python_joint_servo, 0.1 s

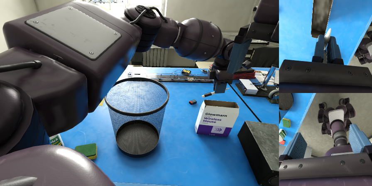R joints 107 29 -57 102 -74 105 -81, 451 85 528, 0 0 -100, 0 -100 0, 94. L joints 96 49 -99 60 113 -65 -23, 778 244 282, 10 -12 -99, -75 -66 1, 10. Torso joints 238. Camera 161 66 637, 55 61 -57, 74 -67 0
right.servo_j([1.875, 0.507, -0.990, 1.774, -1.290, 1.831, -1.411])
right.gripper.move(0.094)
left.servo_j([1.678, 0.851, -1.726, 1.049, 1.972, -1.133, -0.403])
left.gripper.move(0.010)
torso.move(0.238)

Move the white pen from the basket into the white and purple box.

left.servo_j([1.624, 0.734, -1.664, 0.854, 1.986, -1.099, -0.504])
left.gripper.move(0.000)
